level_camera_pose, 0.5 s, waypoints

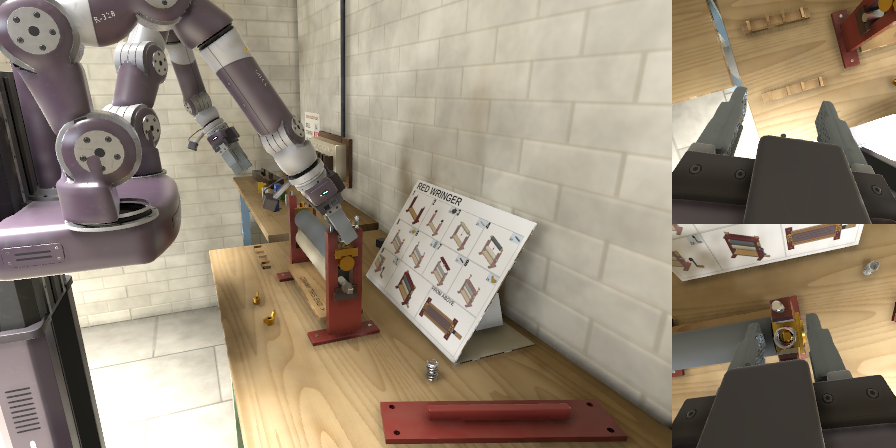R 14 267 790, 48 86 17, 33 0 -94, 44. L -285 223 1274, 54 84 -6, -11 0 -99, 72. Base. Camera 499, 0 30 95, 100 1 0
R504567447548586517533500406044 L429556569554584494489500401072 B500500500

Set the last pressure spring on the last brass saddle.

R499558445548586517533500406044
